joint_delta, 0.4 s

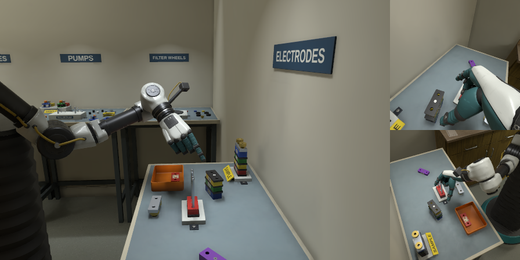R joints 32 -5 75 -49 -88 110, 585 -322 156, 51 -14 -85, -25 -97 1, 62, tips 15 -5 125, 16 99 126, 6 44 74, -10 40 66, -21 39 59. Torso joints 441. Base. Camera 196 -998 432, 48 84 -26, 87 -49 0

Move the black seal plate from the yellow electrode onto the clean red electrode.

R531515356507583582501t500500500i500501500m500500500r500500499l500500500 B500500500
